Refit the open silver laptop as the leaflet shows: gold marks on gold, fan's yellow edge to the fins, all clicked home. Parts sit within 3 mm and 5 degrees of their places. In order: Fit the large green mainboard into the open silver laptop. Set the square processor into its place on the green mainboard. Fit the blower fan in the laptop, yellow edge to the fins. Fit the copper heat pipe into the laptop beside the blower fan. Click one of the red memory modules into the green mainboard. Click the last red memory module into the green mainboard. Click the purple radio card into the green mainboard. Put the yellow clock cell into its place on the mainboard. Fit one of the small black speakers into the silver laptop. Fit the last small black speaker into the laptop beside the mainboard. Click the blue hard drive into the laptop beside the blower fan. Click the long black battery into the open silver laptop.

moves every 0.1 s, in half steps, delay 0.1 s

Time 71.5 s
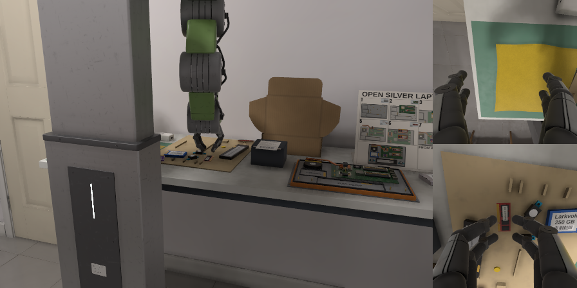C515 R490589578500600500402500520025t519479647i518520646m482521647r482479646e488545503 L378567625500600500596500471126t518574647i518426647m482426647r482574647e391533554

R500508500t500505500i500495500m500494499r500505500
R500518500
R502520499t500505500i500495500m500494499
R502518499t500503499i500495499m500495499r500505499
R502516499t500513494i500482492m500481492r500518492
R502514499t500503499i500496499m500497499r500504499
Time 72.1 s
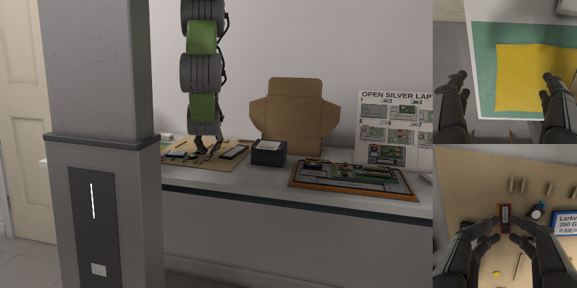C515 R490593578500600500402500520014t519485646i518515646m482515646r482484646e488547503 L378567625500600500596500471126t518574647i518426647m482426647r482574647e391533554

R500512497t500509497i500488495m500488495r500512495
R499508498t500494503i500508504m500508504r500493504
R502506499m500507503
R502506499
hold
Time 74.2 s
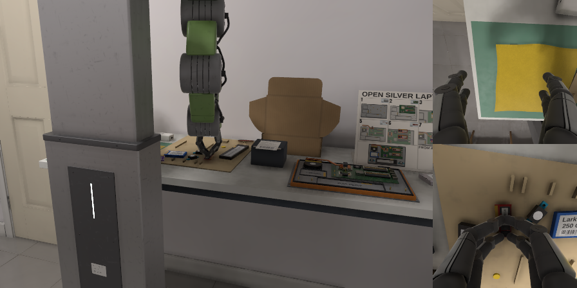C515 R490593578500600500402500520000t519495646i518505645m482511648r482491647e488547503 L378567625500600500596500471126t518574647i518426647m482426647r482574647e391533554

R500470497
R500474497
R500480500
R500488500t500507496i500490495m500483492r500517492
Rt500500499i500499500m500492497r500508497
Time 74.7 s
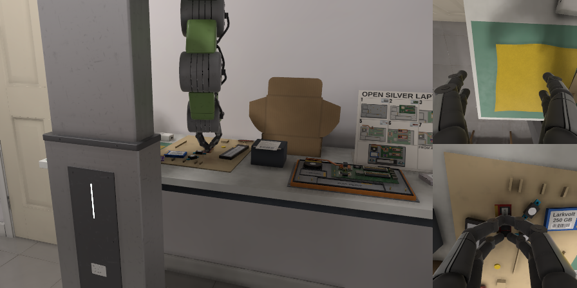C515 R490587578500600500402500520000t519495646i518505645m482511648r482491647e488544504 L378567625500600500596500471126t518574647i518426647m482426647r482574647e391533554

R500498497i500500499
Rt500500499
Ri500499499
hold
Rt500504499i500495498m500489495r500511495
R502496499t500510496i500487494m500480491r500520491
R513484500t500510495i500486493m500479490r500520490
R528468499t500502499i500496499m500489496r500510496
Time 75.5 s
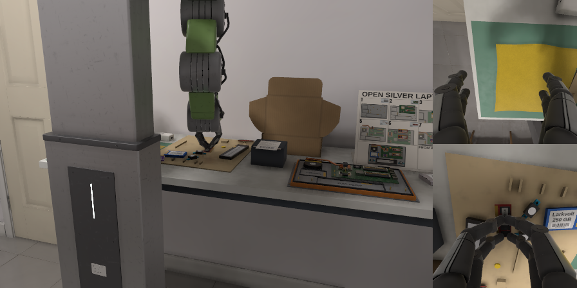C515 R490586578500600500402500520000t519494645i518506645m482511648r482491648e488544504 L378567625500600500596500471126t518574647i518426647m482426647r482574647e391533554

R558458500t500499500i500499500m500492497r500508497
R586456502500498500500i500499500
R606458504500492500500i500499500
R619460506500484500500
R625464503502476499500t500504498i500495498m500489495r500511495
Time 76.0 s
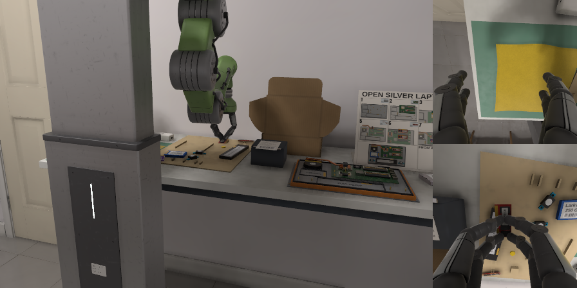C515 R507577579499600500402499518000t519492645i518506645m482511648r482490648e490537508 L378567625500600500596500471126t518574647i518426647m482426647r482574647e391533554

R626470502500470497500t500510495i500487493m500480490r500520490
R626474496500464497500t500514493i500481489m500474486r500526486
R625480492500462497500t500507497i500490495m500483492r500517492e544462533 Le500502500
R626488484502458499500t500499500i500501500m500492496r500508496
R627496475502456499500m500492496
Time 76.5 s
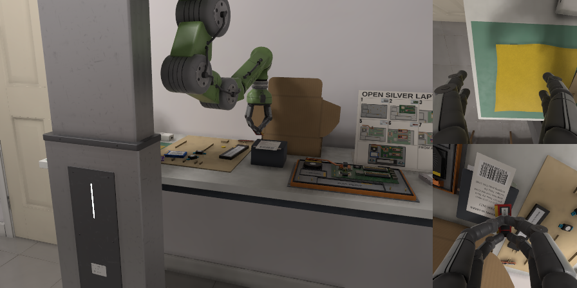C515 R540569579499600500400499490000t519494645i518505645m482511648r482491648e499528517 L378567625500600500596500471126t518574647i518426647m482426647r482574647e391533554

R620508462500454497500m500492497
R617518452502452496500r500508497
R612528443500450497500t500506497i500491496m500485493r500516493
R608532438500450497500t500512494i500483491m500476488r500524488
R607530437502452499500t500513494i500482490m500474486r500526486
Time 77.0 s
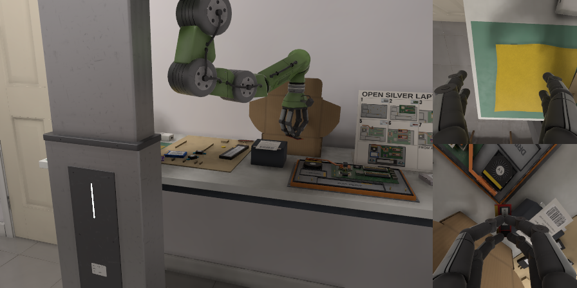C515 R571572568499600500413499451000t519493645i518506645m482511648r482490648e513524520 L378567625500600500596500471126t518574647i518426647m482426647r482574647e391533554

R608526436502452499500t500506498i500492496m500483492r500517492
R610520437502454496500t500499501i500501501m500492497r500508497
R611516436502454496500t500498500i500502501
R611512439500458497500
R611510439500460497500
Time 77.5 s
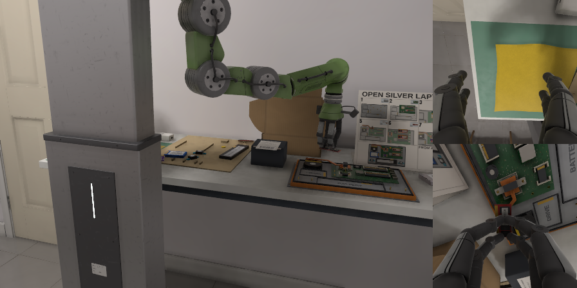C515 R599579551499600501441500419000t519493645i518507645m482511648r482490648e530521519 L378567625500600500596500471126t518574647i518426647m482426647r482574647e391533554

R606510443500466497500t500506498i500491496m500484493r500516493
R597512448500472497500t500513495i500483491m500476488r500524488
R578516459500478497500t500514494i500482490m500474486r500526486e567484492
R558520469502484496500t500506497i500491496m500483492r500517491
R534522481t500498501i500501501m500492497r500508497
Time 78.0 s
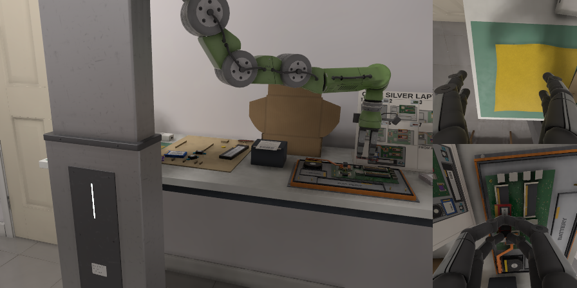C515 R625583537498600500466500406000t519495645i518505644m482511648r482490648e552512516 L378567625500600500596500471126t518574647i518426647m482426647r482574647e391533554

R516514491500496497500t500498500
R503512497i500501500
R500502500
Rt500506498i500492496m500485493r500516493
Rt500512494i500484491m500477488r500524487
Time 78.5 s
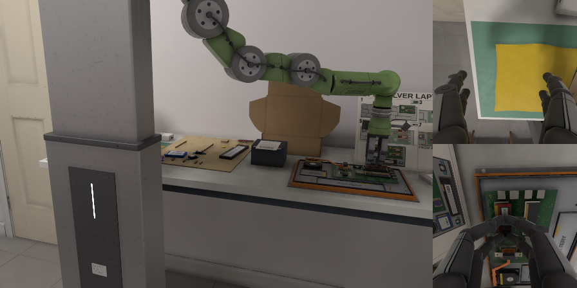C515 R631587534499600500470500405000t519492645i518507645m482511648r482490648e557511516 L378567625500600500596500471126t518574647i518426647m482426647r482574647e391533554

Rt500513493i500482490m500474486r500526485
Rt500505497i500492496m500483492r500517491
Rt500498501i500502501m500492497r500508497
hold
hold
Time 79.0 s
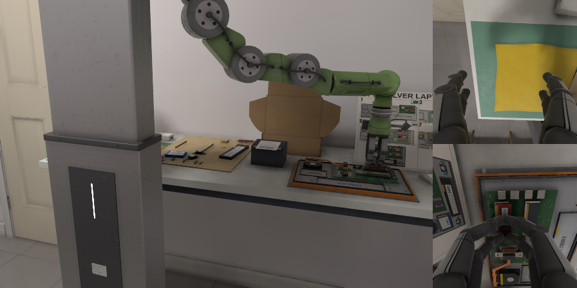C515 R631587534499600500470500405000t519493645i518507645m482511648r482491648e557511516 L378567625500600500596500471126t518574647i518426647m482426647r482574647e391533554

Rt500502499i500497499m500489496r500511495
Rt500509496i500487494m500480491r500520490
R496496498t500513493i500481490m500474486r500526485
R494496500t500509495i500486493m500478489r500522488
Rt500501499i500497498m500488494r500512494
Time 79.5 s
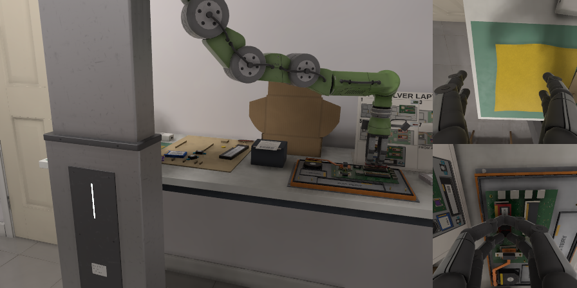C515 R630587534499600500470500405000t519494644i518505644m482511648r482491648e557511516 L378567625500600500596500471126t518574647i518426647m482426647r482574647e391533554

Rt500498501i500502501m500492497r500508497
Rt500498501
hold
Rt500503499i500496498m500488495r500512495
R497502497t500510495i500487493m500480490r500521489
R496506495499500498500t500513493i500482490m500474486r500526486
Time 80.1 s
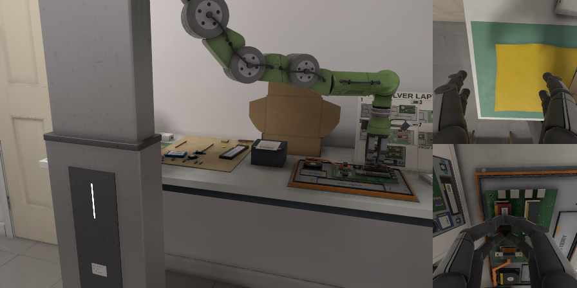C515 R630587535499600500470500405000t519492645i518507645m482511648r482490648e556512516 L378567625500600500596500471126t518574647i518426647m482426647r482574647e391533554

R497510497t500509495i500487493m500478488r500522488
R497510500t500501499i500497499m500488494r500512494
R497508500t500498501i500502502m500492497r500508497
R497506500t500498501i500502501
R497504497
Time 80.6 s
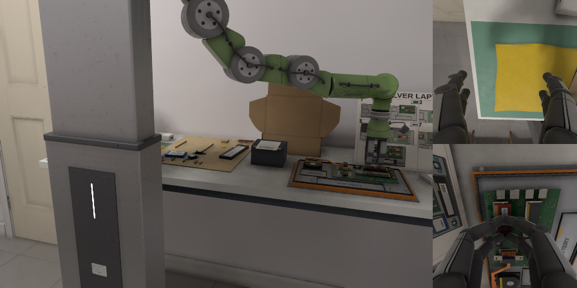C515 R630589534500600500470500405000t519493644i518506644m482511647r482490648e556513516 L378567625500600500596500471126t518574647i518426647m482426647r482574647e391533554

R496502498t500502499i500497498m500489495r500511495
Rt500509496i500488494m500480490r500520490
R497500500t500513493i500482490m500474486r500526486
Rt500509496i500487494m500478489r500522489
Rt500501499i500498499m500488494r500512494
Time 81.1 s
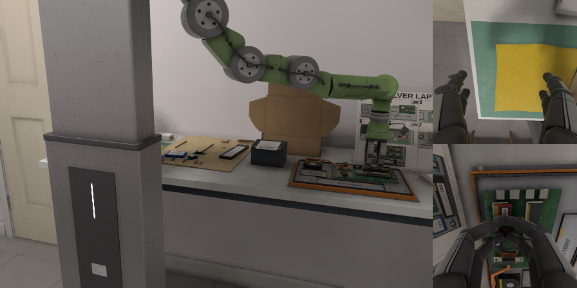C515 R630590534500600500470500405000t519494644i518505644m482511648r482491648e556513516 L378567625500600500596500471126t518574647i518426647m482426647r482574647e391533554

Rt500498501i500502502m500492497r500508497
Ri500502501
hold
Rt500505497i500493496m500484493r500515493
Rt500512494i500484491m500476487r500523487
R499506498t500513494i500482491m500474486r500526486
R499514498t500505498i500492497m500482492r500517492
R496524498t500498501i500502501m500492497r500507497
R496534498
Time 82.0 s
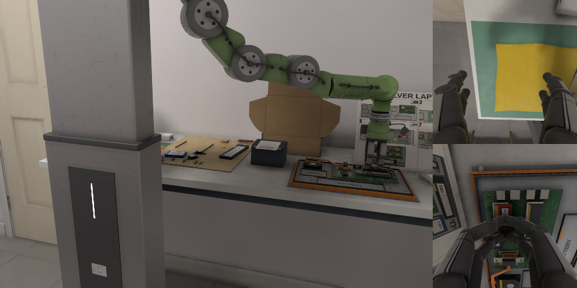C515 R630591534500600500470500405000t519494644i518505644m482511648r482491648e557513516 L378567625500600500596500471126t518574647i518426647m482426647r482574647e391533554

R497540497t500501499i500498499m500488495r500511495
R497546497t500509496i500488495m500480491r500519491
Rt500514493i500482491m500473487r500525487
R497544497t500513494
R497532497t500513494i500483492m500473488
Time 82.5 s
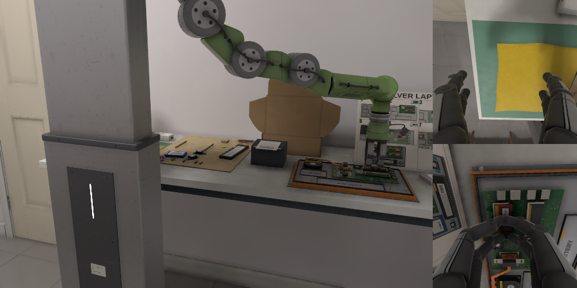C515 R630591534501600500470501405000t519493644i518504643m482512646r482491646e559512516 L377568625501600500596500471126t518574647i518426647m482426647r482574647e391533554

R497520497
R496508498t500514494
R496498498
R496496498i500483491
R497496497t500514493
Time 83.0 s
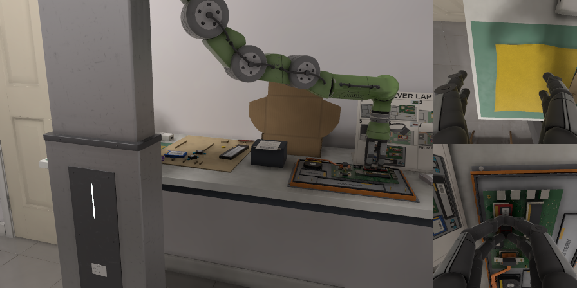C515 R630590534499600500470500405000t519494645i518504644m482512647r482491647e557513516 L378567625500600500596500471126t518574647i518426647m482426647r482574647e391533554

hold
Rm500473486
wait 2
R499496498
R499494498
R499490498
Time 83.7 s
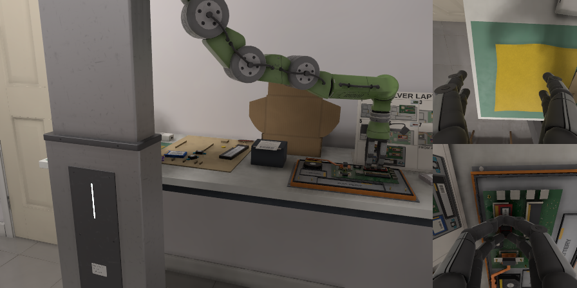C515 R630590534500600500470500405000t519494645i518504644m482512648r482491647e557513516 L378567625500600500596500471126t518574647i518426647m482426647r482574647e391533554

R499488498
R497488500
R497490500
hold
hold
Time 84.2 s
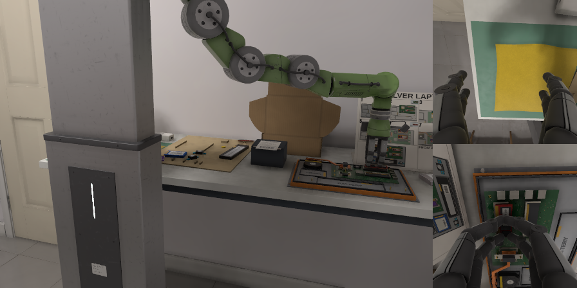C515 R630588534500600500470500405000t519494645i518504644m482512648r482491647e556512516 L378567625500600500596500471126t518574647i518426647m482426647r482574647e391533554

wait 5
R496500498
R496504498
R496506498
R497504497
R497504497
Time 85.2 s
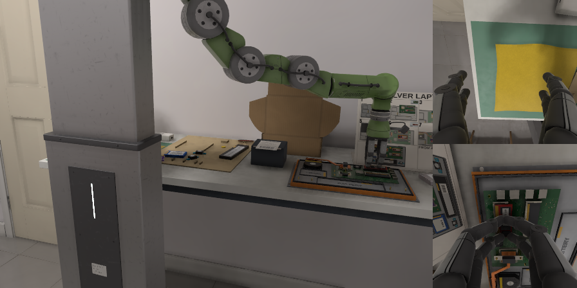C515 R630589534500600500470500405000t519494645i518504644m482512648r482491647e556513516 L378567625500600500596500471126t518574647i518426647m482426647r482574647e391533554

R499502498
R497502500
hold
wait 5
R496506498
R496514498
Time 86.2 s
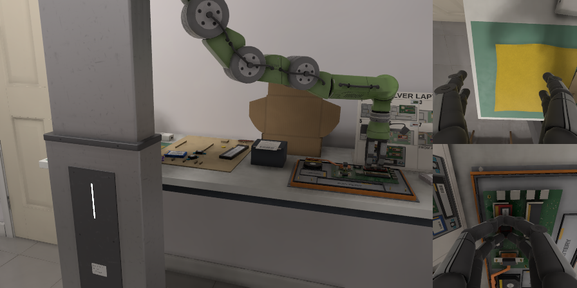C515 R630590534500600500470500405000t519494645i518504644m482511648r482491647e556513516 L378567625500600500596500471126t518574647i518426647m482426647r482574647e391533554

R496524498
R496534498
R496540498
R496546498
hold
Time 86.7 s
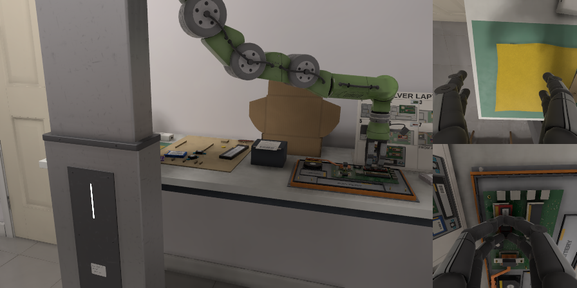C515 R630591534501600500470500405000t519494645i518504644m482512647r482491647e558512516 L377567625500600500596500471126t518574647i518426647m482426647r482574647e391533554

Rm500473487
hold
hold
hold
R496552498
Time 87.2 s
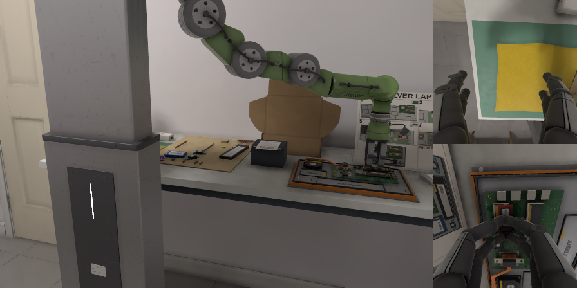C515 R630591534501600500470500405000t519494645i518504644m482512647r482491647e559512516 L377567625500600500596500471126t518574647i518426647m482426647r482574647e391533554

R496558498
R495558497
Rm500472488
hold
R496558498i500482491
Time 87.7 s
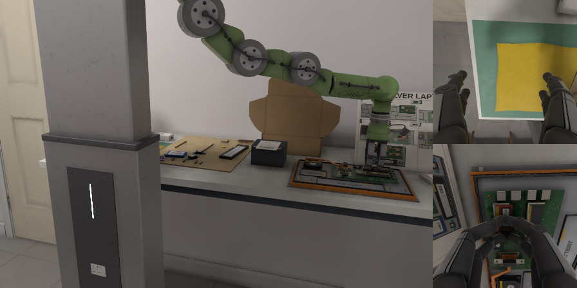C515 R630591534500600501470501405000t519494645i518504644m482513646r482492646e559511516 L377567624501600500596500471126t518574647i518426647m482426647r482574647e391533554

hold
hold
R510510502498500501500
hold
R510510502502500499500i500482490
